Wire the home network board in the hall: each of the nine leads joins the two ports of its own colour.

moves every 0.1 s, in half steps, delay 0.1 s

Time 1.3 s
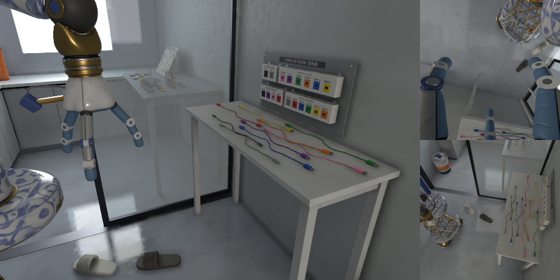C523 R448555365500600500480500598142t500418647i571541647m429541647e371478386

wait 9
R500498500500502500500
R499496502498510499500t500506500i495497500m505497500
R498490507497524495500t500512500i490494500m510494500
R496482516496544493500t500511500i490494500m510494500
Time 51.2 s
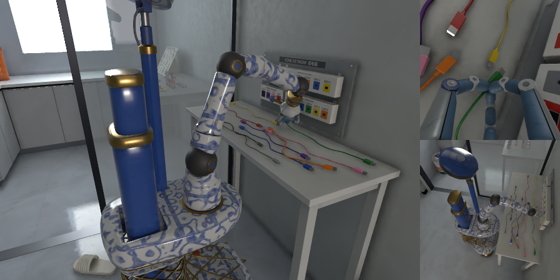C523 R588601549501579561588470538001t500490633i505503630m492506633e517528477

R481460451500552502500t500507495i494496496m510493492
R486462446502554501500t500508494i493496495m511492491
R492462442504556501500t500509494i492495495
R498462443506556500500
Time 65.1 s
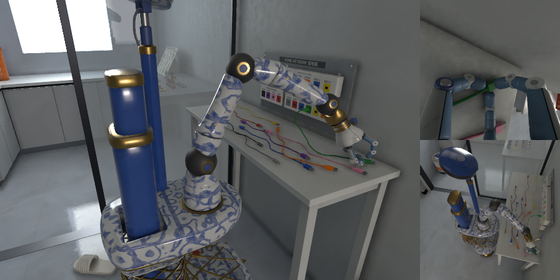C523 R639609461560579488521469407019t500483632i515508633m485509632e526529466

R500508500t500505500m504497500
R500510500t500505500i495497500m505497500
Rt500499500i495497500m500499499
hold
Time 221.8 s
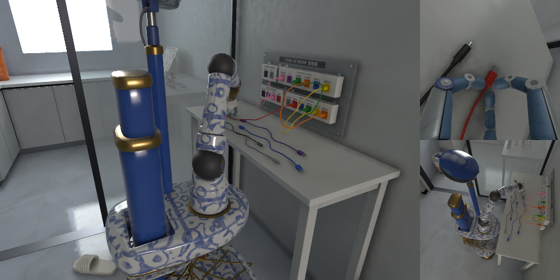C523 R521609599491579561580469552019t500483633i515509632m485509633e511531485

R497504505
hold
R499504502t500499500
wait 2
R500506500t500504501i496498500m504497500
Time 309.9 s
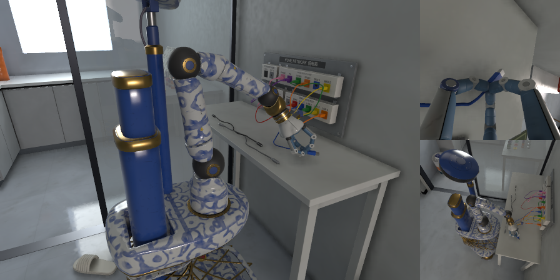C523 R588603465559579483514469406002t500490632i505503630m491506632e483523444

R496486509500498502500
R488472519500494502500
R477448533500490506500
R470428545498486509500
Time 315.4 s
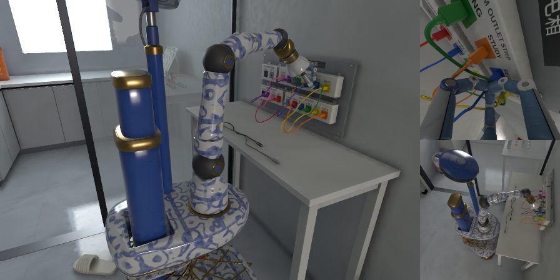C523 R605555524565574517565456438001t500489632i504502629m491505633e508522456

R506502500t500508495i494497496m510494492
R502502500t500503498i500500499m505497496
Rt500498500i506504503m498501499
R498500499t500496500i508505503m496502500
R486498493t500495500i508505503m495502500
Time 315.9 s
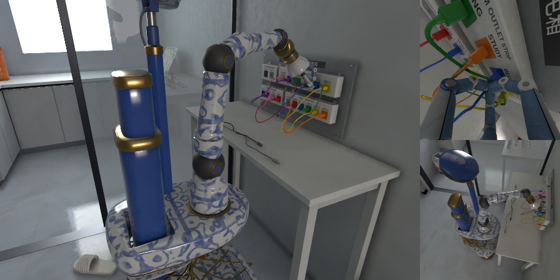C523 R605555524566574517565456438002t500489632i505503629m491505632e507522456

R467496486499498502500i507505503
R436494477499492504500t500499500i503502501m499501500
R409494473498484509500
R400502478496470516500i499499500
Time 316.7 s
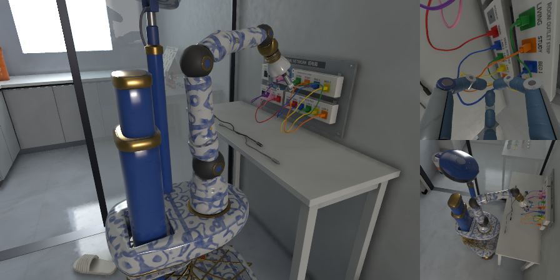C523 R578556518548582530585464462014t500485632i513507633m487508632e491522442

R428542524489440515500
R423548532492438510500
R421556540496434507500
R419562545499434504500
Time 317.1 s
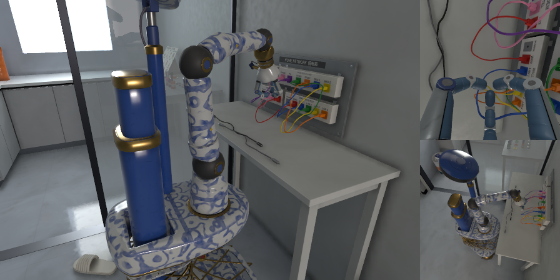C523 R562565524524589540596472505014t500485632i512507633m487508632e491522440

R417564548503434503500
R415566546509436504500
R415568548514438505500
R417568548516440506500
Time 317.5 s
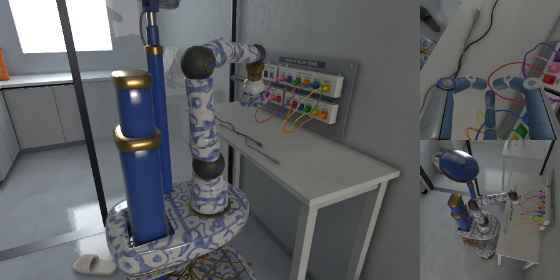C523 R543579533502588548583473548014t500485632i512507633m487508632e493522438

R421566549515442509500
R431558546513450509500
R444548541511460510500
R462534530508472508500
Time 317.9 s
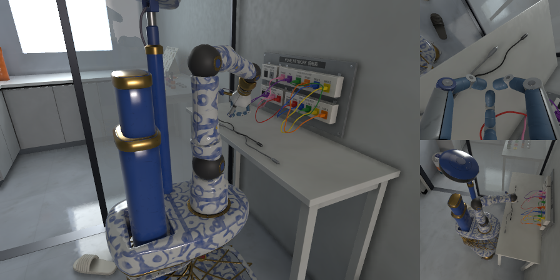C523 R526592544477582552559470575014t500485632i512507633m487508632e498521444

R479522522506482507500
R491512513
R496504507500496502500
hold
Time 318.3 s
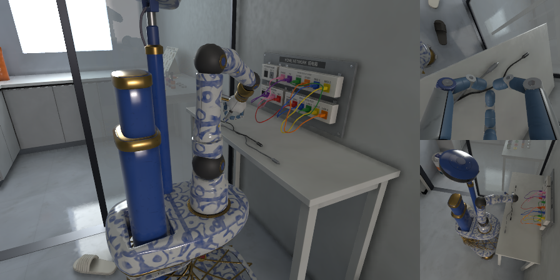C523 R520598549466579551550469581014t500485632i512507633m487508632e501521450

hold
hold
R494508508500502500500t500498500i502501500m498501500
R487516516
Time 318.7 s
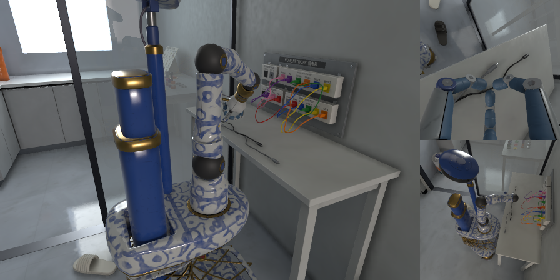C523 R520598549465579551549469582014t500485632i512507633m487508632e502521451

R481524523500502500500
R480528526500504500500
R481528523
R485524516
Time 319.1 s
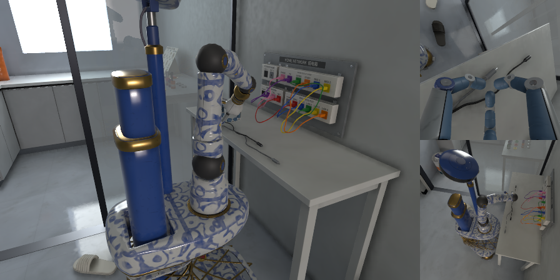C523 R516602553466579551550469581017t500483632i514508633m486509632e503521454

R490522511
R494520508
R497518505
R499516504
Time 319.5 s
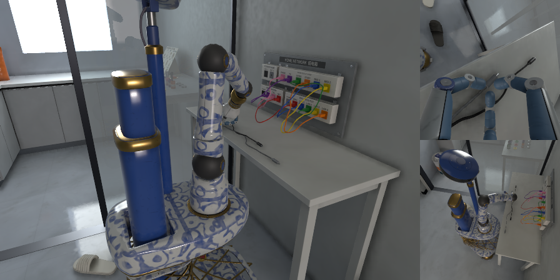C523 R514607556466579551551469581018t500483632i514508633m486509632e504522458

R499510502500502500500
hold
hold
R500506500t500502501i497499500m501498500
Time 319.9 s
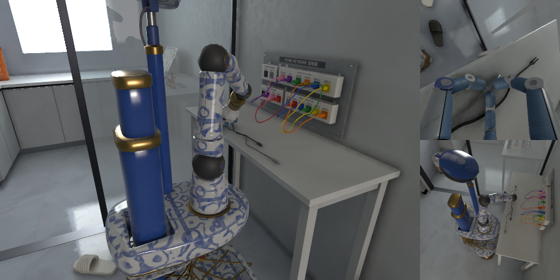C523 R514609557467579551551470580017t500484632i514508633m486509632e504522459

R501508498t500505501i495498500m503497500
R503510497
R504510499502500500500t500504501i496497500m503497501
Rt500504501i496497500m503497501
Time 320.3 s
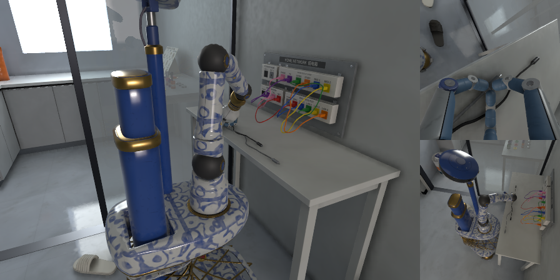C523 R514609556467579551552470580009t500489632i510507633m489508632e504522459

Rt500500499i498498499m501498499
R500506500t500502498i495497497m503496496
R498504500
R500496500i496498498
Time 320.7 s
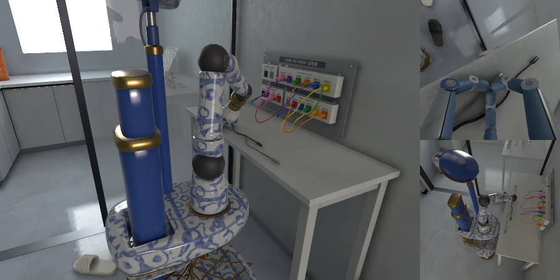C523 R514609556467579552552469580006t500490632i509505631m490507632e504522458

R500486500t500502498m504496496
R500476500t500503497m505496495
R500472500t500505496i497499499m507496495
R500476500t500506496i497498499
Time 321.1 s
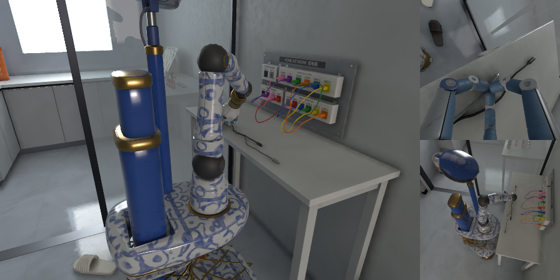C523 R514606556467579552551469580005t500489632i507504630m490506632e503522457

R500482500
Rt500505498i496497498
Rm506495496
hold
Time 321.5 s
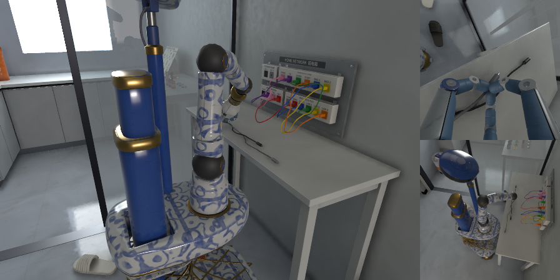C523 R514603556467579552551469580003t500490632i506504630m491507632e503522456

Ri496497497m507495495
hold
R504496499498504499500
R510490499493512498500
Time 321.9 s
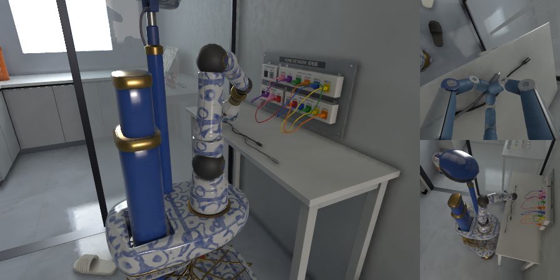C523 R514603556467579552552469580002t500490632i505503630m491506632e503522456

R522480499488526495500
R534474496483542492500
R541468492484552494500
R547468490486558495500t500507496i495497497m508494494
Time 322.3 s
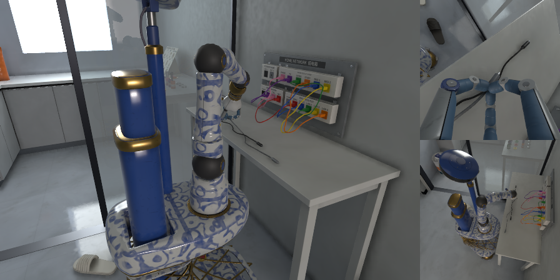C523 R520599555482585550568474569002t500490632i505503630m491506632e501521453

R552470485487564497500t500507495i494496496m509494493
R553472482489566499500t500508495i493496495m510493492
R556472484496568499500
R558472485500568500500i493495495
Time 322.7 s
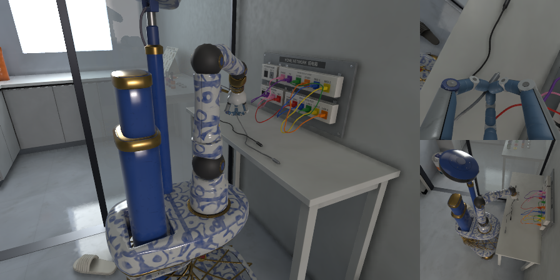C523 R532593552505589545591478534002t500491633i505503630m491507632e499521449

R560474485506566499500t500508494
R559476487511564495500
R555480490516560490500
R556482494519556485500
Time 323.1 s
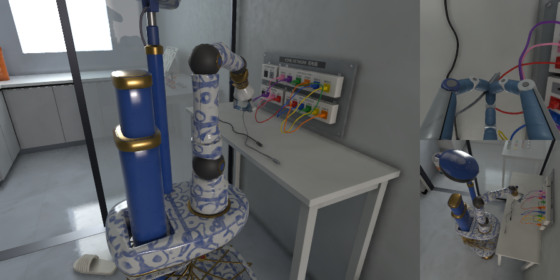C523 R545587549528586542596475487002t500491633i504503630m491506633e498521448

R559484497518552483500
R563486505517548479500
R576488516518542475500
R590490529520536472500
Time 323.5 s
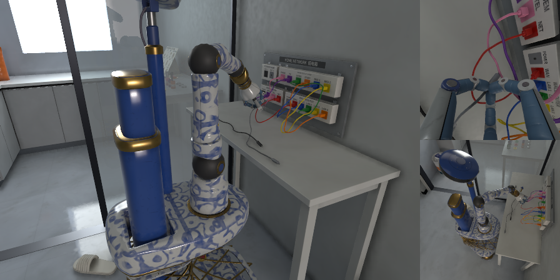C523 R559584549554576537580468450001t500491633i504503630m491506633e497521450

R591494535515526478500
R581496535510516483500
R562498526505508488500
R541500516502504493500
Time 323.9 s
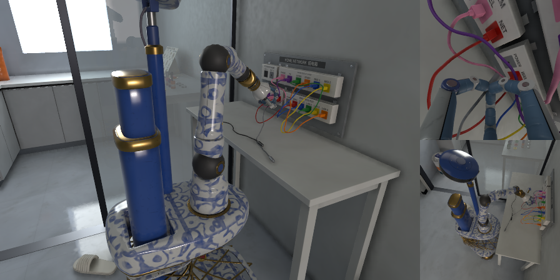C523 R578582556570563533565463434001t500491633i504503630m491506633e505522460

R523500509
R510500506
hold
R500500500
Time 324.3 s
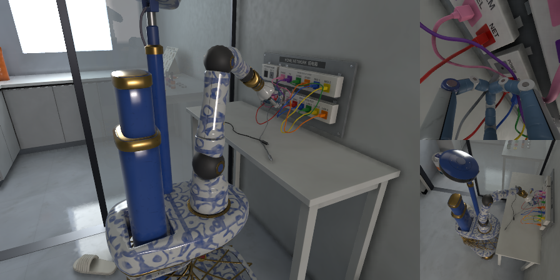C523 R582582558572562533564462433001t500490633i504503630m491506633e508523464

hold
hold
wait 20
R506498500500498500500
R511498501
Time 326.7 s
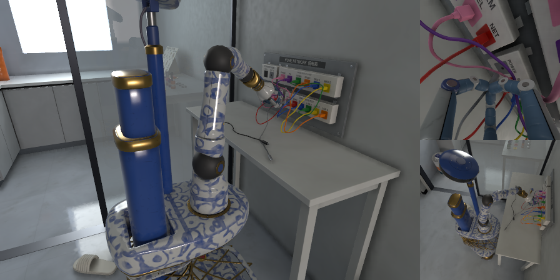C523 R582582558572562533564462433001t500490633i504503630m491506633e508523464

R513500503502498500500
R512500505
R512500505
R512500505
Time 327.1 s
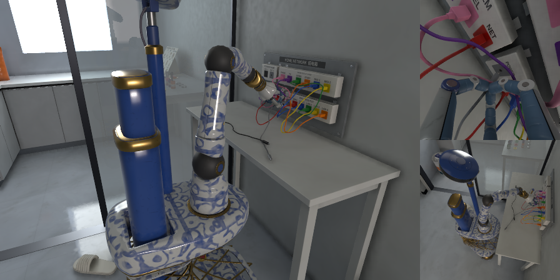C523 R585582559571561534565462434001t500490633i504503630m491506633e509523464

R511500503
R511498503e498502509
R511500503
R510500506
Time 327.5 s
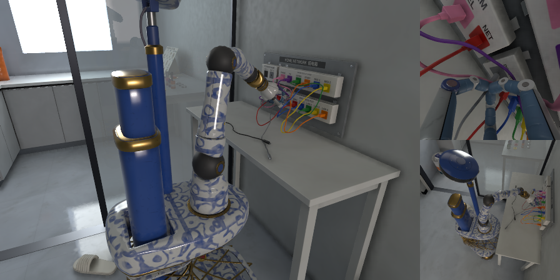C523 R587582559571561534565462434001t500490633i504503630m491506633e510524466

R514502505
R514502505
R517502504
R519502503
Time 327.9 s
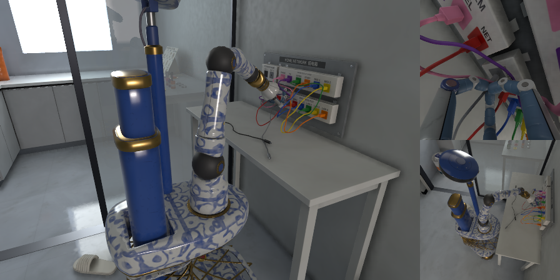C523 R588582560571561534565462434002t500490633i504502629m490506633e510524467

R522502505
R520504505
R517504504500500500500
R515504502
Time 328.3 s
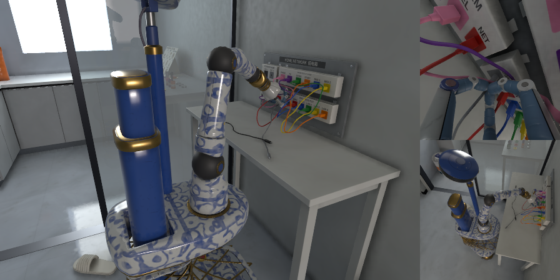C523 R589582561571561535565462434002t500489632i503502629m490505632e511524468

R506502500
R498500499
R498500499
hold
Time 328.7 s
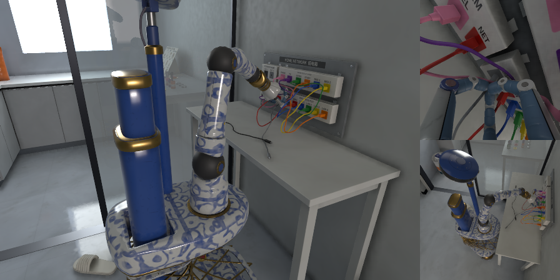C523 R589582561571561535565462434002t500489633i503502629m490505632e511524467

hold
Rt500508494i495497496m510494492
Rt500503497i501500500m505497496
Rt500498499i507503502m499500499
Rt500496500i509505503m497502500
Rt500495500i509505503
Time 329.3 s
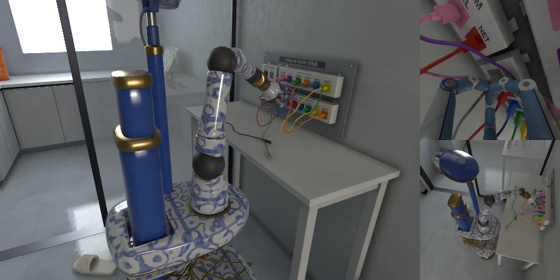C523 R589583560571561534565462434004t500489632i506504630m490506632e510524467

Rt500496501i508504503m496502501
Rt500499500i505503502
hold
Ri502502501
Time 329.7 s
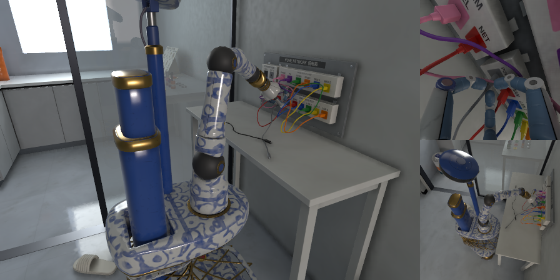C523 R589582560571561534565462434016t500485632i515508633m487508633e510524467

R498500499i501501501
R490498494i500501501
R477496489i499500500
R451494479500498500500
R423492466i499499500m501500500
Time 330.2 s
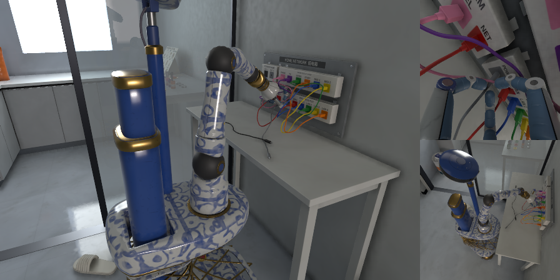C523 R587582559571561535565462434016t500485632i515509634m486508633e509524466

R404492454499494502500i499499500
R395494452497486505500i499499500m501499500
R394502455495476505500i499499499
R397510460492464508500
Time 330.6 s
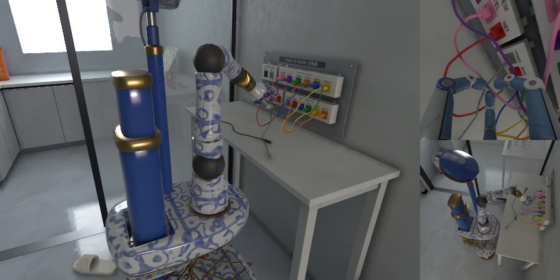C523 R568581551568562539569462438015t500485632i514508633m487508633e499521452

R398504470489454513500
R396488479487452516500
R400474488485454514500
R417466496484458512500
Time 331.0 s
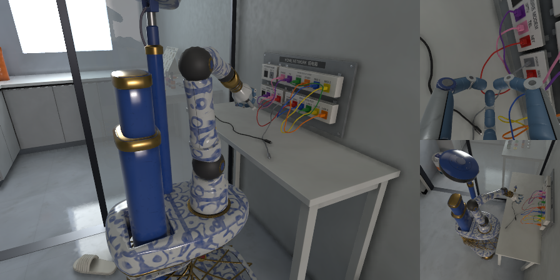C523 R545581544550569552586465464014t500485632i513507633m487507633e491523434

R439468503488466509500
R460474506493476506500
R477484506497486503500
R491492504499492502500
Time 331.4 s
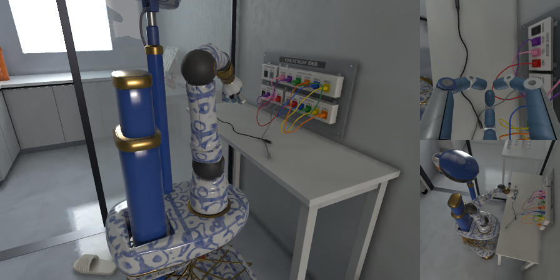C523 R531575544533576557594468489014t500485632i513507633m487507633e494524429

R499496502
hold
hold
B500503500
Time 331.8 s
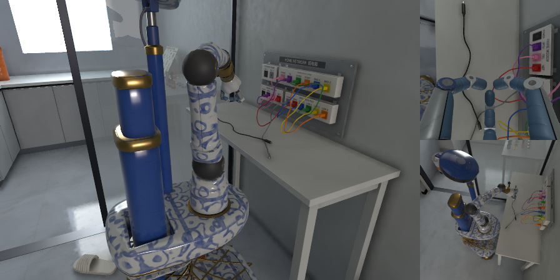C523 R529574545530576557595469493014t500485632i513507633m487507633e495524429

B500512500
B500522500
B499525500
B499519500
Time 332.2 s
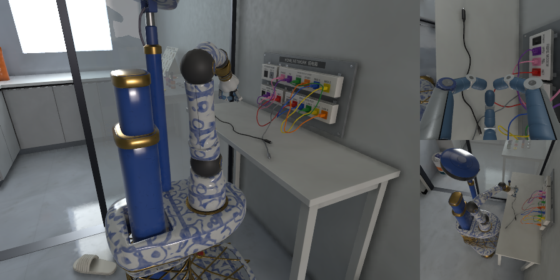C523 R527574551530576557595469493014t500485632i513507633m487507633e493524433

R500498498 B500509500
hold
hold
hold
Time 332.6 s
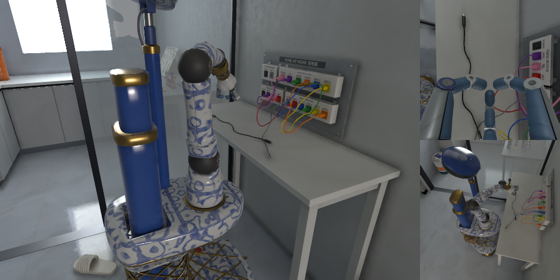C523 R525574554530576557595469493014t500485632i513507633m487507633e491524438

hold
R500498500
R500486500e500486500
R500470500e500470500
R500458500e500458500
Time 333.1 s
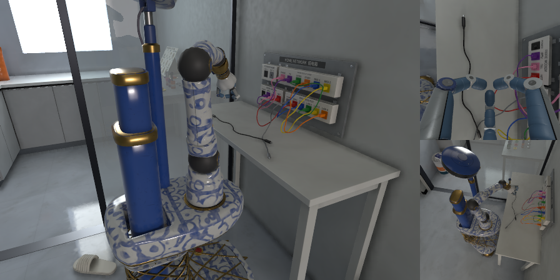C523 R525571554530576557595469493014t500485632i513507633m487507633e491523438

R500456500e500456500
R500462500e500458500
R500478500e500472500
R500492500
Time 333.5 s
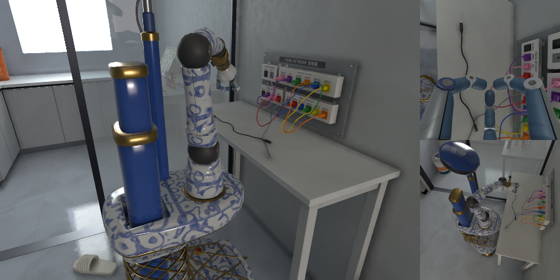C523 R525563554530576557595469493014t500485632i513507633m487507633e491514438

hold
hold
hold
hold
R499508511496494501500
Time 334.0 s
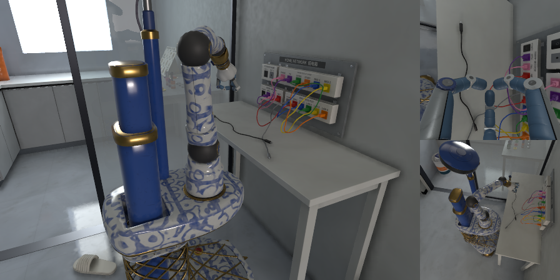C523 R525563554530576557595469493014t500485632i513507633m487507633e491513438

R494520524495486503500
R487542547491474504500
R480558561490464502500
R474570570492458502500
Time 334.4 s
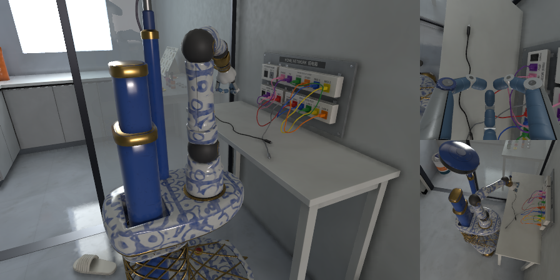C523 R523569561520580556595470507014t500485632i513507633m487507633e493511443

R468574570494456501500
R466578568500456500500
R462580563504460501500
R466572552506468500500
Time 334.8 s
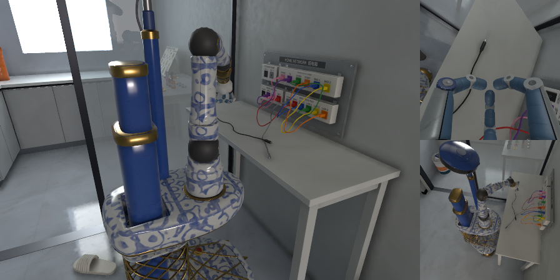C523 R515585576502582558588471537014t500485632i513507633m487507633e497510461

R467560541508476500500
R474542527506482500500
R479526516504488501500
R487512507
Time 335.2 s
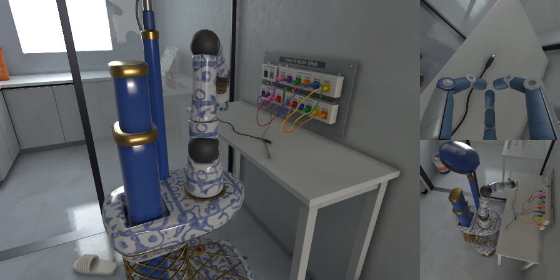C523 R509597584492579560581470550014t500485632i513507633m487507633e497512473

R495504503502496500500
R498500500
hold
hold
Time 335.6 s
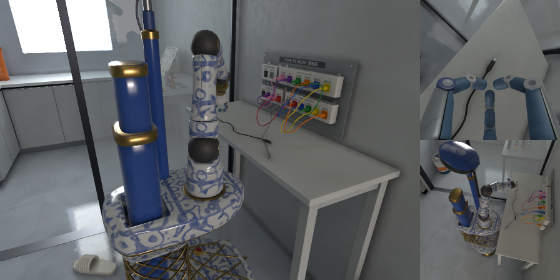C523 R507598584491579561580469552014t500485632i513507633m487507633e497512475

hold
R498508509t500497500i502501500m498502500
R497516519
R495526530
R494530533i501501500
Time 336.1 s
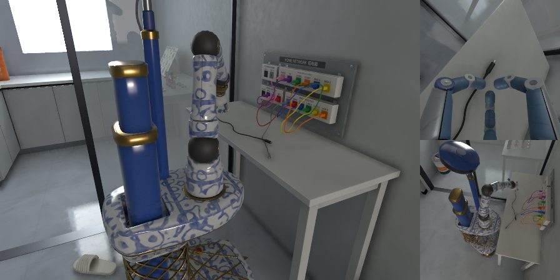C523 R507600587491579561580469552018t500483632i514508633m486509633e497512477

R493530529
R495524522
R497522513
R500522508
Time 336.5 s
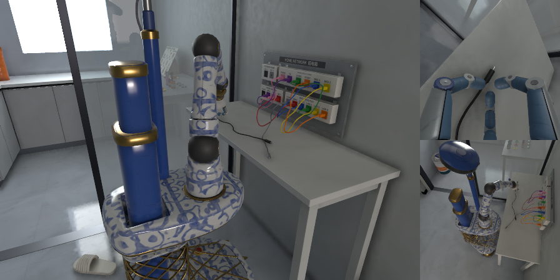C523 R506606593491579561580469552019t500482632i515509633m485509633e498515485

R498518507
R496512507
R497506505
hold
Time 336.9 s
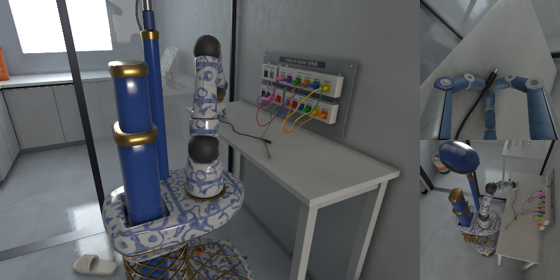C523 R505609594491579561580469552019t500483632i515509633m485509633e498516488

R499504502t500499501
hold
Rt500499502m499500500
hold
Rt500502502i498499500m502498500
R500508502t500505501i496497500m504497500
R500510502t500505500
R500510500t500505500i496497500m504497500
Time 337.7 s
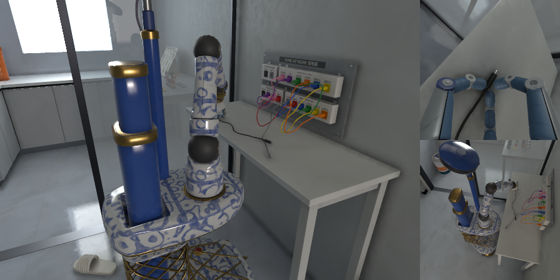C523 R505609594491579561580469552015t500486633i514508633m487508633e498516488

R500510500t500505500i495498500m504497500
Ri495498500m504497500
R500508502500500500500t500500499i498499498m501498498
R501506504t500504497i494496496m505495495
